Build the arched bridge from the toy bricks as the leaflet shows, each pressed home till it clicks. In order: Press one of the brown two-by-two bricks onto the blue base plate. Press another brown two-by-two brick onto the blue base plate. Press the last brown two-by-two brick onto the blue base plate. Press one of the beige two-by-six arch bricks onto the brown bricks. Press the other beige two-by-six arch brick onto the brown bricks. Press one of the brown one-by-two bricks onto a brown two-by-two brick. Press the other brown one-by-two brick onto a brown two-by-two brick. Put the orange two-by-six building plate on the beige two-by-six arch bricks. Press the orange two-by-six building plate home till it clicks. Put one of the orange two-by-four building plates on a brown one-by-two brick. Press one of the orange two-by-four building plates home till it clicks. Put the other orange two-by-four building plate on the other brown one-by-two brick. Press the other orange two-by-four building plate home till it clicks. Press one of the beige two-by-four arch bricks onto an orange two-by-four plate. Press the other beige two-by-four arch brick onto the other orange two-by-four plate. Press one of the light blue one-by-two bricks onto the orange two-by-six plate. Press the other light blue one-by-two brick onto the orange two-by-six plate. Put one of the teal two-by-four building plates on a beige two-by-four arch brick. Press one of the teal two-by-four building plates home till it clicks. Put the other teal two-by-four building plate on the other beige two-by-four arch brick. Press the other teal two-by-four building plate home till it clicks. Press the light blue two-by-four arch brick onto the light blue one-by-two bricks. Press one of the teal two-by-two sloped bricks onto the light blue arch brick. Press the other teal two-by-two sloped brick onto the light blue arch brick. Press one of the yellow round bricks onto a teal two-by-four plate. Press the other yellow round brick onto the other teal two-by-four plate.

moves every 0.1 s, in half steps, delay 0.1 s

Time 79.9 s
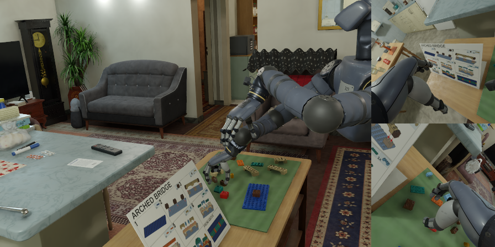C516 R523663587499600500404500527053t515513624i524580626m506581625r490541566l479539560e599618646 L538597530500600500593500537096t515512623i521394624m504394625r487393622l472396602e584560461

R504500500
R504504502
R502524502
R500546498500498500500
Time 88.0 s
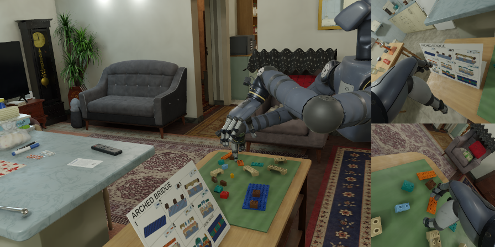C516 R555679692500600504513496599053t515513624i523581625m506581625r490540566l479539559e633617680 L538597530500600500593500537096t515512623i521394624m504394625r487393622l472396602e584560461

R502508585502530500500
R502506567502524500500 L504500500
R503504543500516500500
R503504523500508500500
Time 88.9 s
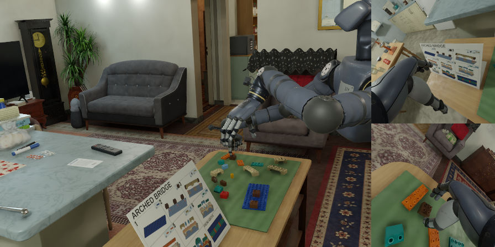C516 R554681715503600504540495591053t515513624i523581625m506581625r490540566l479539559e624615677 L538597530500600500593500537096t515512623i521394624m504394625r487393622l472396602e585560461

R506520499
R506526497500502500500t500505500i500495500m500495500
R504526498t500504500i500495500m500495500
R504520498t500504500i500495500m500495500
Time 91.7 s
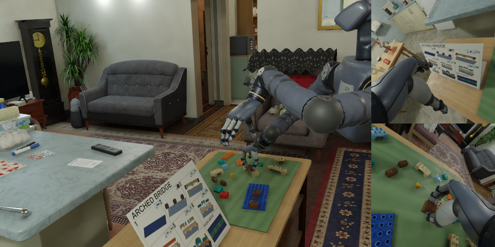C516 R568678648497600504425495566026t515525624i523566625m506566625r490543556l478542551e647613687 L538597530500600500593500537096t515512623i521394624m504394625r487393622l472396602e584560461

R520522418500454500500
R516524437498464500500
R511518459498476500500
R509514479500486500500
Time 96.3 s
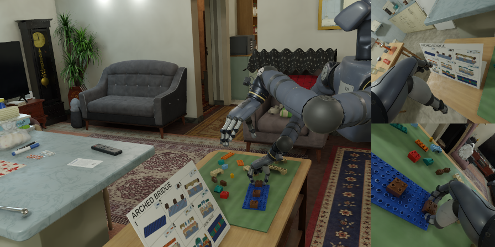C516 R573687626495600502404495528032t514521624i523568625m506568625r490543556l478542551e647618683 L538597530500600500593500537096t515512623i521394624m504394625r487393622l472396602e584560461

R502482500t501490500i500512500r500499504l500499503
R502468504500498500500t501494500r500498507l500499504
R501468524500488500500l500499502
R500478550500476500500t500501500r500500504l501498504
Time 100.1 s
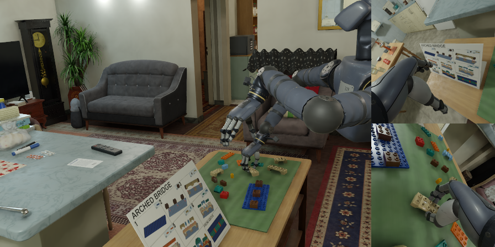C516 R571688667496600497409495458026t516526624i524567625m507567625r490540561l479540555e647582700 L538597530500600500593500537096t515512623i521394624m504394625r487393622l472396602e585560461

hold
hold
R506496483500504500500i497485495r500501498l500501498
R507486477500506500500
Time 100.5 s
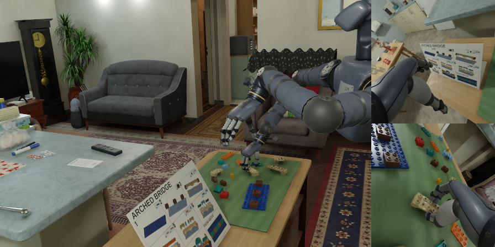C516 R571687666496600497409495458026t516526624i524567625m507567625r490541558l478541553e647582700 L538597530500600500593500537096t515512623i521394624m504394625r487393622l472396602e585560461

R509482477500510500500
R507480477500510500500r500501499
R507482473500510500500
R504474452502520500500
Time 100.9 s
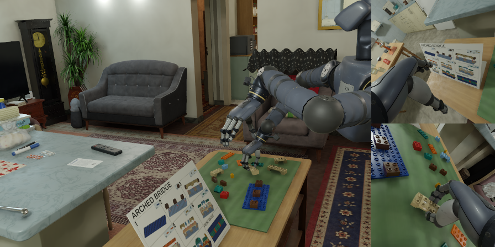C516 R571683662497600497407496464026t516526624i523567625m506567625r490542556l478542551e652584700 L538597530500600500593500537096t515512623i521394624m504394625r487393622l472396602e585560461

R503466426502530500500
R501466405500540502500
R501474387500546502500
R502486383500548500500
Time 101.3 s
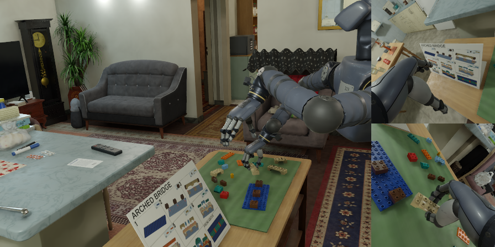C516 R570676645496600498401495488026t516526624i523567625m506567625r490543556l478542551e654591699 L538597530500600500593500537096t515512623i521394624m504394625r487393622l472396602e584560461

R501500387498546500500e453632422
R502510402498542500500e452620414
R501516422500532500500e458598414
R503518444502522500500e468570430
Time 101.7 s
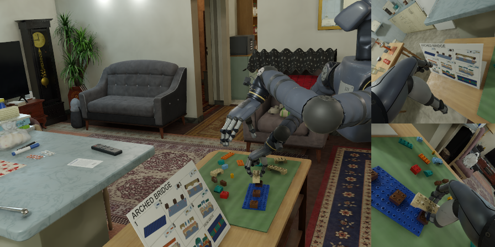C516 R570676622495600498402495521026t516526624i523567625m506567625r490543556l478542551e648616685 L538597530500600500593500537096t515512623i521394624m504394625r487393622l472396602e584560461

R502518466502514500500
R502514484500508500500
R503506494
hold
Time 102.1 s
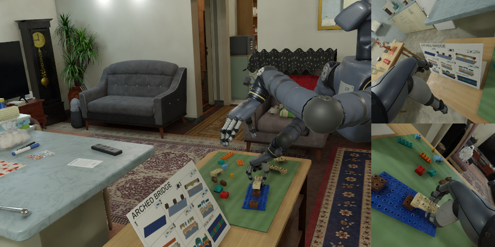C516 R570678615495600499405495530026t516526624i523567625m506567625r490543556l478542551e646627675 L538597530500600500593500537096t515512623i521394624m504394625r487393622l472396602e584560461

hold
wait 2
R504504502
hold
hold
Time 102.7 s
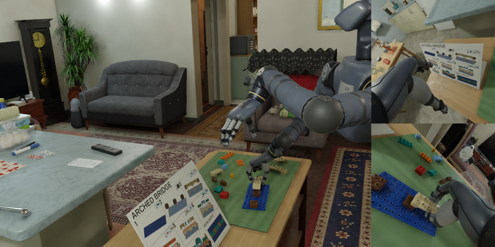C516 R570679615495600499405495530026t516526624i523567625m506567625r490543556l478542551e646627675 L538597530500600500593500537096t515512623i521394624m504394625r487393622l472396602e585560461

R504502502
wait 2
R502502500502498498500
R502506500504496498500
R502508500
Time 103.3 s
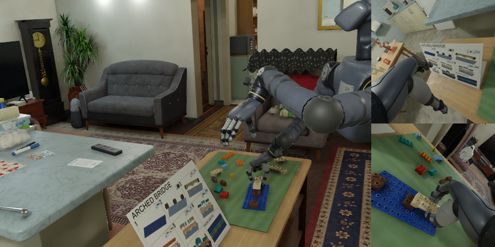C516 R570679615496600500404496529026t516526624i523567625m506567625r490543556l478542551e646627675 L538597530500600500593500537096t515512623i521394624m504394625r487393622l472396602e585560461

R502510500
R504510500
R504510500
hold
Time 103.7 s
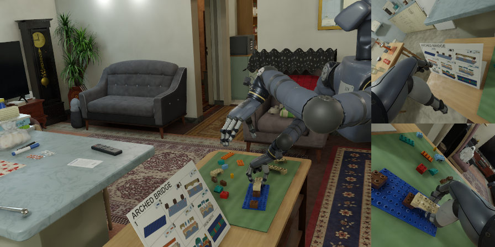C516 R570680615495600501404495528026t516526624i523567625m506567625r490543556l478542551e646627674 L538597530500600500593500537096t515512623i521394624m504394625r487393622l472396602e585560461

hold
Rt502529490
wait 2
R504504500
R504500500
R504498500
R502498498
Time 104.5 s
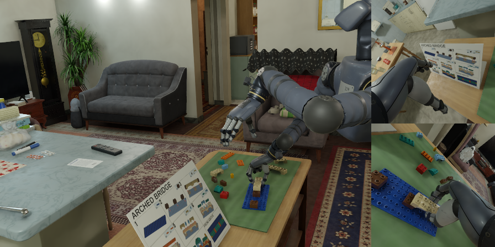C516 R570680615496600501404496528026t515526624i523567625m506567625r490543556l478542551e646627674 L538597530500600500593500537096t515512623i521394624m504394625r487393622l472396602e585560461

R502500498
R502504500
R504508500
R504508500
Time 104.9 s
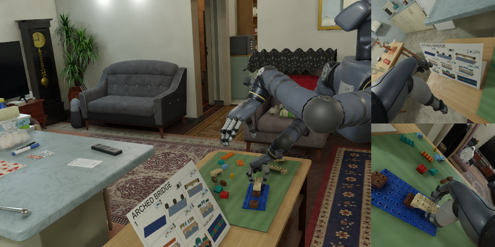C516 R570680615496600501404495528026t515526624i523567625m506567625r490543556l478542551e646627674 L538597530500600500593500537096t515512623i521394624m504394625r487393622l472396602e585560461

R504506500
hold
hold
R504516500
R504524500
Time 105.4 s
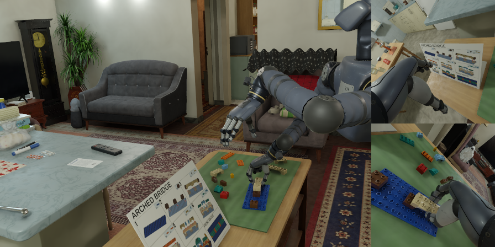C516 R570681615495600501404495528026t515526624i523567625m506567625r490543556l478542551e646627674 L538597530500600500593500537096t515512623i521394624m504394625r487393622l472396602e585560461

R504522502
hold
hold
hold
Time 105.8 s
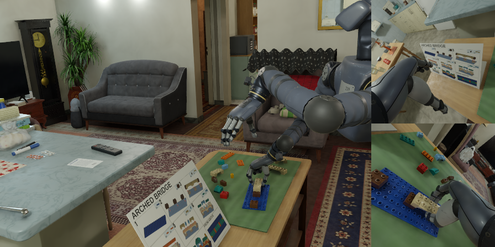C516 R570682615495600501404495528026t515526624i523566625m506566624r490543556l478542551e646628674 L538596529500600500593500537096t515512623i521394624m504394625r487393622l472396602e584560461

R504510500t501515496i500493499m500493498
R504504500t500501500i500500501m500500501
Rt500499500i500501500m500501500
R504504500t500498500i499502500m500502500
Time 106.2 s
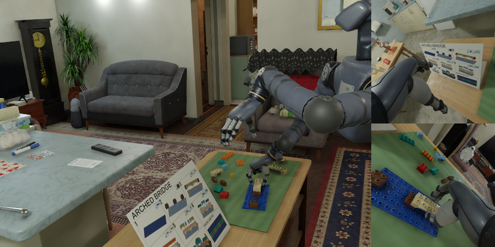C516 R570682615495600501404495528027t515525624i523567625m507567625r490543556l478542551e646628674 L538597530500600500593500537096t515512623i521394624m504394625r487393622l472396602e585560461

Rt500497499i500504499m500504499
R504498500t500492500i500509500m500508500r500499502l500499501
R504488502t500489500i501512500m500512500r500497503l501497503
R503480504500498500500t500492500i501508500m500509500r500498506l501498505
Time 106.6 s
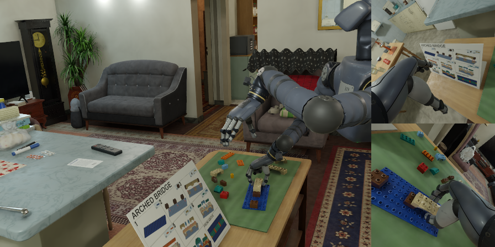C516 R570682615496600501404496528036t515521624i523572625m507572625r490542556l478541551e646628674 L538597530500600500593500537096t515512623i521394624m504394625r487393622l472396602e585560461

R512476518500490500500t500496500m500505500r500499504
R524474535500480500500r500500503l500500502e502450551
R541480559500466500500r500500502l500500502e519412579
R553486577500454500500r500500502
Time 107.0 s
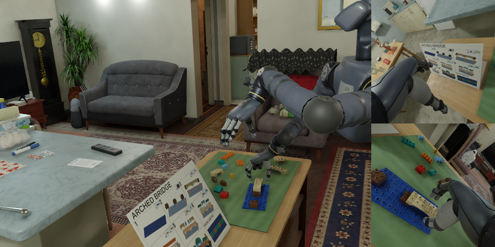C516 R572676618496600501402496520053t515513624i524580625m507581625r490540562l479539556e648621680 L538597529500600500593500537096t515512623i521394624m504394625r487393622l472396602e585560461

R562492590500446500500r500500502
R567498597500442500500r500500502l500500502
R571508599500442500500r500500502
R571514595500446500500
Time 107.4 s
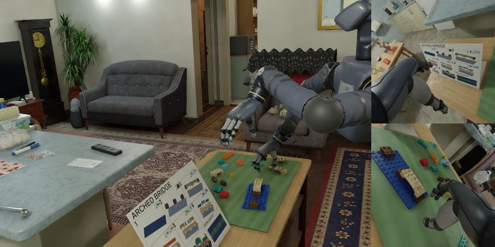C516 R585674637496600500402496481053t515513624i524580625m507581625r490540564l478539558e658590699 L538597530500600500593500537096t515512623i521394624m504394625r487393622l472396602e585560461

R554512567498464498500l501500501
R534510536498482498500
R526508521500490500500
R526506519500492500500
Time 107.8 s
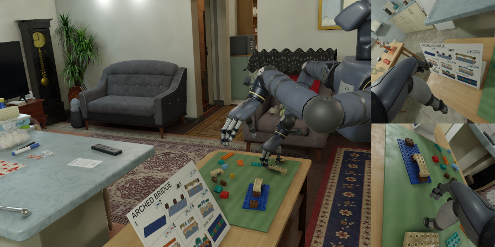C516 R594676650497600498411497454053t515513624i524580625m507581625r490540566l479539559e660572702 L538597530500600500593500537096t515512623i521394624m504394625r487393622l472396602e585560461

R528506519500492500500
R530506520500492500500
R530506520500492500500
R532504520500492500500
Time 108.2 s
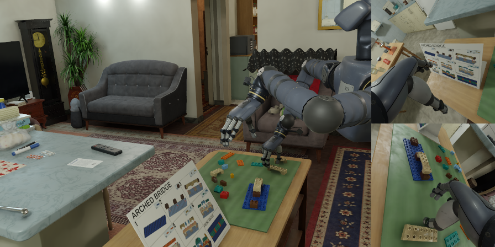C516 R596677654498600498414497448053t515513624i524580625m507581625r490540566l479539559e660569703 L538597530500600500593500537096t515512623i521394624m504394625r487393622l472396602e584560461

R534504520500492500500
R532508522500492500500
R532510522500492502500
R534512520500490502500
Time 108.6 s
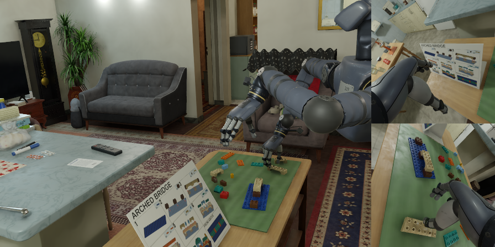C516 R597677657499600498418498443053t515513624i524580625m507581625r490540566l479539559e660568703 L538597530500600500593500537096t515512623i521394624m504394625r487393622l472396602e585560461

R539514529498486502500
R544516539498482504500
R542514539498482504500
R535514526500486504500
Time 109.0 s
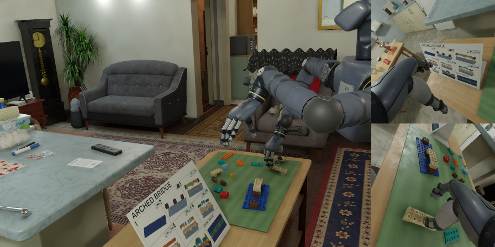C516 R601680662499600497424497435053t515513624i524580625m507581625r490540566l479539559e661568703 L538597530500600500593500537096t515512623i521394624m504394625r487393622l472396602e585560461

R529512514500492502500
hold
hold
R514502500
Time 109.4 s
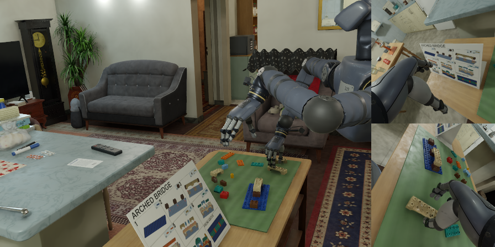C516 R603682665497600497429496430053t515513624i524580625m507581625r490540566l479539559e661567703 L538597530500600500593500537096t515512623i521394624m504394625r487393622l472396602e585560461

hold
R520502500t500506500i500495500m500496500
R524510499
R522520499m500496500
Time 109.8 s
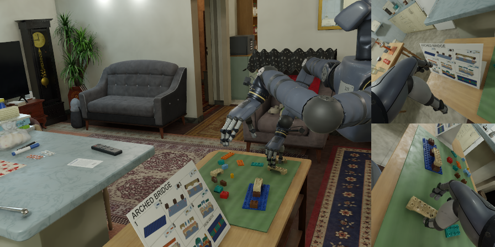C516 R604682665498600497429496430051t515514624i524579625m507580625r490540566l479539559e661567703 L538597530500600500593500537096t515512623i521394624m504394625r487393622l472396602e585560461

R518526498498498502500t500504500i500496500m500496500
R516524500t500503500i500496500m500496500
R516518500t500503500m500496500
R512510499t500503500i500496500m500496500
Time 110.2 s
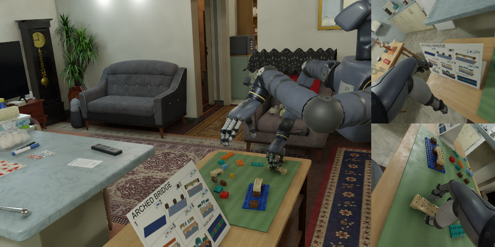C516 R605686665497600496430495429039t515520624i524573625m506574625r490540566l479539559e660571703 L538597530500600500593500537096t515512623i521394624m504394625r487393622l472396602e585560461

R512504499t500504500m500496500
Ri500496500m500496500
Rt500504500i500496500m500496500
Rt500504500m500496500
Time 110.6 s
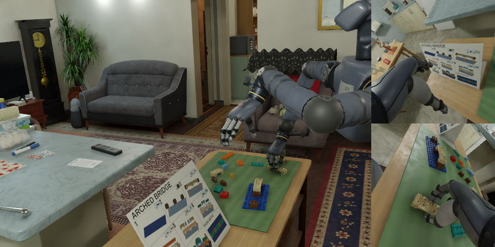C516 R605687665497600496430495429031t515523624i524569625m506569625r490540566l479539559e660572702 L538597530500600500593500537096t515512623i521394624m504394625r487393622l472396602e585560461

Rt500501500i500501500m500501500
Rt501512497i499496499m500496498r500500499l500500499
Rt502523493i498490497m499490496r500500497l500500497
Rt503530490i498485496m499486495
Rt503528490m499486495r500500497l501500497
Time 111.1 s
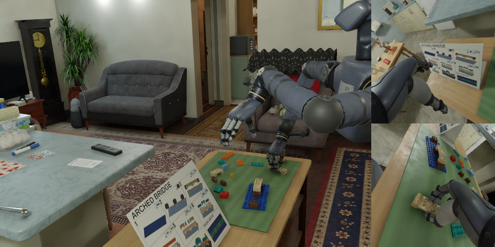C516 R605687665497600496430495429027t515527624i523568625m506568625r490540564l479539558e660572702 L538597530500600500593500537096t515512623i521394624m504394625r487393622l472396602e585560461

Rt503528490i498484496m500485495r500500497l501501498
Rl501501498
Rr500500497l500500498
Rl500500498
Rt502529489i499485495r499500497l500500498
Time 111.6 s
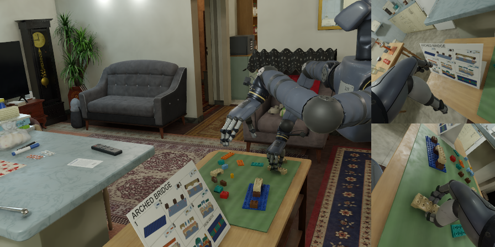C516 R605687665497600496430495429026t515526624i523567625m507567625r491540560l479540554e660572702 L538597530500600500593500537096t515512623i521394624m504394625r487393622l472396602e585560461

hold
R509492489500506500500
R502476468500512500500r500501499l500501499
R499472462500514500500
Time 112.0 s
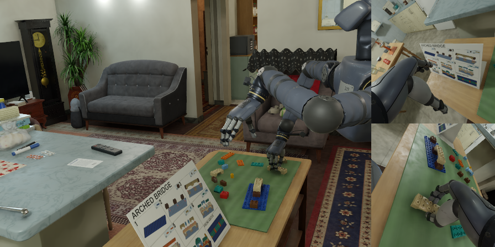C516 R604686663498600496428495431026t514526624i524567625m507567625r490540558l479540552e660572702 L538597530500600500593500537096t515512623i521394624m504394625r487393622l472396602e585560461

R506480470500510500500
R515490480500506502500r500501499l500501499
R518494484500506502500
R518494484498506502500
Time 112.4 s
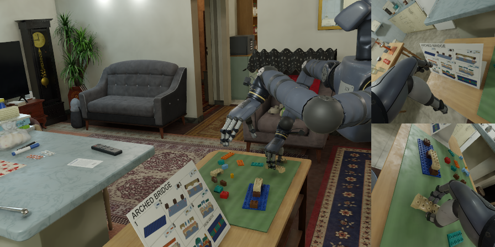C516 R600681658498600496423496436026t514526624i524567625m507567625r490541557l478541551e660570703 L538597530500600500593500537096t515512623i521394624m504394625r487393622l472396602e585560461

R516490484498506502500t504529490m498485494r500502499
R516490486500506500500
R514492486502506500500
R514496484502506502500
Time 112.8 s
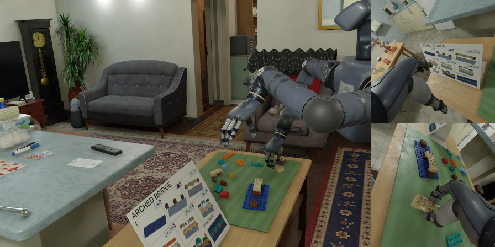C516 R598679656499600496421496439026t515526624i524567625m506567625r490543556l478542551e660570703 L538597530500600500593500537096t515512623i521394624m504394625r487393622l472396602e585560461

R514498482502508504500
R516498482502508504500e500514498 Le493504507
R516496484500508504500e500508498
R518496488500508504500
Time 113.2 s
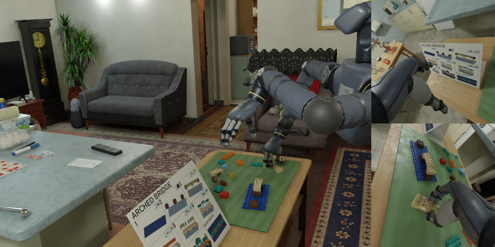C516 R596677652497600497418496443026t515526624i524567625m506567625r490543556l478542551e660571703 L538597530500600500593500537096t515512623i521394624m504394625r487393622l472396602e585560461

R517500490500506502500
R513500492500506502500e543544493
R506498485500510502500e552558490
R488486452502528500500e580618473 Le491508509
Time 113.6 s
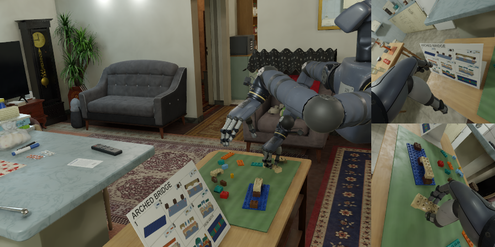C516 R594677648496600496417495445026t515526624i524567625m506567625r490543556l478542551e660572703 L538597530500600500593500537096t515512623i521394624m504394625r487393622l472396602e585559461

R462472415502550500500e588690442
R451466387500562496500
R442464376500556498500
R434478377500550502500
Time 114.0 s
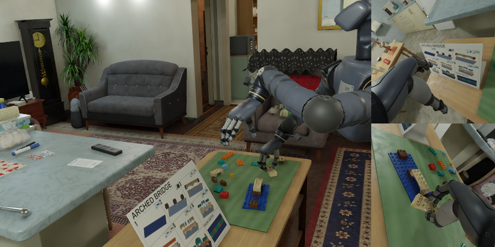C516 R585672630495600498403495475026t515526624i524567625m505567625r490543556l478542551e674603692 L538596530500600500593500537096t515512623i521394624m504394625r487393622l472396602e584560461

R433492383500548502500
R439504390500546500500
R444510397500542500500e412586342
R454514412500536502500e423552370
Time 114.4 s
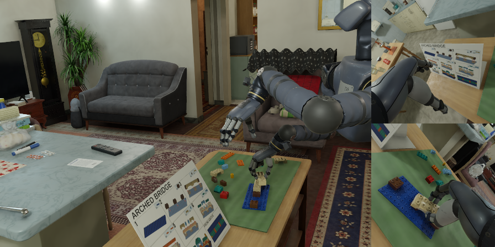C516 R571671605495600500401495510026t515526624i524567625m505567625r490543556l478542551e664639658 L538597530500600500593500537096t515512623i521394624m504394625r487393622l472396602e584560461

R466516429500528502500
R477516453500520500500e454514434
R487512474500512500500e459504469
R495508491e471500488
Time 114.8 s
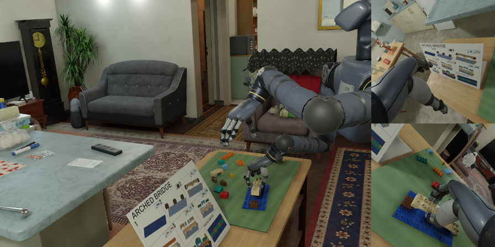C516 R563673591495600501404495529026t515526624i524567625m505567625r490543556l478542551e653647636 L538597529500600500593500537096t515512623i521394624m504394625r487393622l472396602e584560461

Rt502529489m500486494e480500496
hold
hold
R502506502
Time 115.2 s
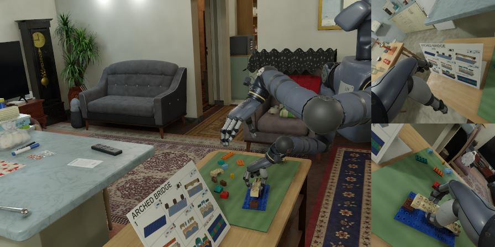C516 R563674591495600501405495530026t514526624i524567625m506567625r490543556l478542551e652647635 L538597530500600500593500537096t515512623i521394624m504394625r487393622l472396602e584560461

R502510502502502498500
R504518502
R504522502
R503522504
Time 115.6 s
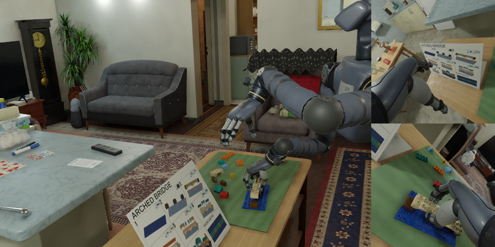C516 R563677591496600502405495530026t514526624i524567625m506567625r490543556l478542551e652647635 L538597530500600500593500537096t515512623i521394624m504394625r487393622l472396602e585560461

R503518504
R502516502
R502514500
hold
